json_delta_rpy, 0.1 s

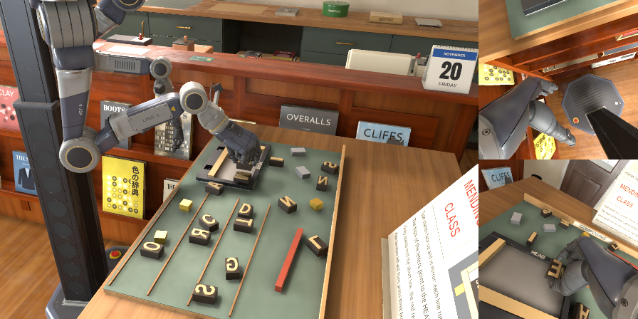R 461 -105 67, 8 24 -97, 98 -21 3, 23, tips 15 20 124, 15 72 125, 7 45 62, -10 43 55, -22 41 51. L 164 126 -9, -52 -22 -82, -84 -3 54, 96, tips 15 12 123, 21 -106 124, 4 -106 125, -13 -107 122, -28 -104 102. Base. Camera 491 -1079 645, -4 86 -51, 100 6 3

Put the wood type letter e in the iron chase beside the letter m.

{"right": {"position": {"x": 0.3, "y": 0.5, "z": -5.2}, "rotation": {"roll": -1.5, "pitch": 0.2, "yaw": -0.5}, "grip": 0.09}}
